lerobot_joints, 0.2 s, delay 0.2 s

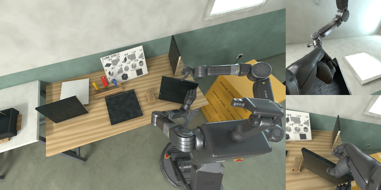R joints 113 7 -109 89 76 -62 112, 523 92 1104, 2 35 -94, 96 -26 -7, 47, tips 15 16 124, 21 78 125, 4 78 126, -12 78 122, -28 80 109. L joints 45 21 -99 78 -107 -86 134, 463 -20 1000, 88 -42 23, 26 2 -96, 0, tips 21 -44 80, 17 -47 124, 6 -44 74, -10 -40 67, -22 -39 59. Torso joints 357. Base. Camera -165 449 2033, 51 -3 -86, -9 -100 -2
{"right_j1.pos": 113.0, "right_j2.pos": 6.8, "right_j3.pos": -109.4, "right_j4.pos": 88.5, "right_j5.pos": 75.6, "right_j6.pos": -62.0, "right_j7.pos": 111.7, "right_grip.pos": 49, "right_thumb_x.pos": 14.9, "right_thumb_y.pos": 16.2, "right_thumb_z.pos": 124.4, "right_index_x.pos": 20.9, "right_index_y.pos": 77.8, "right_index_z.pos": 125.2, "right_middle_x.pos": 3.9, "right_middle_y.pos": 78.0, "right_middle_z.pos": 125.8, "right_ring_x.pos": -12.3, "right_ring_y.pos": 78.3, "right_ring_z.pos": 121.6, "right_little_x.pos": -27.5, "right_little_y.pos": 80.0, "right_little_z.pos": 109.4, "left_j1.pos": 45.4, "left_j2.pos": 20.5, "left_j3.pos": -98.9, "left_j4.pos": 78.4, "left_j5.pos": -106.9, "left_j6.pos": -86.0, "left_j7.pos": 134.5, "left_grip.pos": 0, "left_thumb_x.pos": 20.6, "left_thumb_y.pos": -43.7, "left_thumb_z.pos": 80.3, "left_index_x.pos": 17.3, "left_index_y.pos": -46.9, "left_index_z.pos": 124.2, "left_middle_x.pos": 6.1, "left_middle_y.pos": -43.7, "left_middle_z.pos": 74.3, "left_ring_x.pos": -9.5, "left_ring_y.pos": -39.8, "left_ring_z.pos": 66.5, "left_little_x.pos": -22.1, "left_little_y.pos": -39.0, "left_little_z.pos": 59.4, "t1.pos": 357.5, "forward.pos": 0.0, "left.pos": 0.0, "turn_left.pos": 0.0}

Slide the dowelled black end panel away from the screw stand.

{"right_j1.pos": 110.6, "right_j2.pos": 6.3, "right_j3.pos": -110.8, "right_j4.pos": 87.8, "right_j5.pos": 73.5, "right_j6.pos": -61.0, "right_j7.pos": 112.9, "right_grip.pos": 36, "right_thumb_x.pos": 15.4, "right_thumb_y.pos": 25.8, "right_thumb_z.pos": 122.9, "right_index_x.pos": 20.9, "right_index_y.pos": 71.9, "right_index_z.pos": 124.7, "right_middle_x.pos": 4.0, "right_middle_y.pos": 72.7, "right_middle_z.pos": 124.8, "right_ring_x.pos": -12.3, "right_ring_y.pos": 73.4, "right_ring_z.pos": 121.6, "right_little_x.pos": -27.5, "right_little_y.pos": 75.9, "right_little_z.pos": 109.4, "left_j1.pos": 45.1, "left_j2.pos": 20.3, "left_j3.pos": -98.6, "left_j4.pos": 78.3, "left_j5.pos": -106.7, "left_j6.pos": -86.6, "left_j7.pos": 134.8, "left_grip.pos": 0, "left_thumb_x.pos": 20.6, "left_thumb_y.pos": -43.8, "left_thumb_z.pos": 80.2, "left_index_x.pos": 13.3, "left_index_y.pos": -56.2, "left_index_z.pos": 126.3, "left_middle_x.pos": 6.0, "left_middle_y.pos": -43.7, "left_middle_z.pos": 74.2, "left_ring_x.pos": -9.5, "left_ring_y.pos": -39.8, "left_ring_z.pos": 66.4, "left_little_x.pos": -22.1, "left_little_y.pos": -39.0, "left_little_z.pos": 59.3, "t1.pos": 357.6, "forward.pos": 0.1, "left.pos": 0.0, "turn_left.pos": 0.0}
